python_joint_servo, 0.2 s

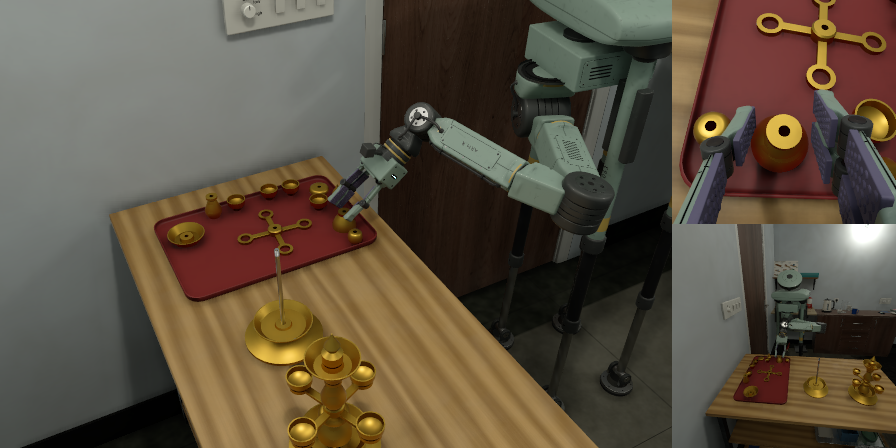R joints -76 89 80 139 127 79 -78, 719 48 59, 74 5 -67, 17 -98 12, 44. Torso joints 534. Base. Camera 1104 1181 915, -24 -76 -60, -95 32 -2
arm.servo_j([-1.318, 1.556, 1.389, 2.426, 2.218, 1.380, -1.367])
arm.gripper.move(0.044)
torso.move(0.534)
base.move(0.000, 0.000, 0.000)

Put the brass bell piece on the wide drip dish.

arm.servo_j([-1.316, 1.553, 1.397, 2.423, 2.226, 1.378, -1.367])
